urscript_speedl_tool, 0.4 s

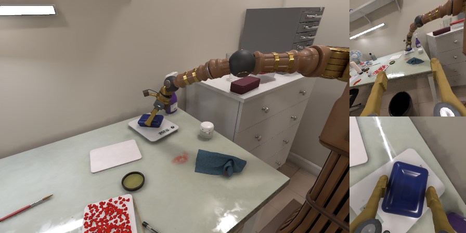R -126 453 795, -52 85 8, 16 0 99, 89. L 441 278 166, -64 7 76, 77 6 64, 100. Camera 507, -1 49 87, 100 2 0

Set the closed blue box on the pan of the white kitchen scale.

speedl(in_tool([0.001, 0.001, 0.000, -0.01, 0.00, -0.01]), a=5) # right
rq_move(0) # right
speedl(in_tool([0.000, 0.000, 0.000, 0.00, 0.00, 0.00]), a=5) # left
rq_move(0) # left
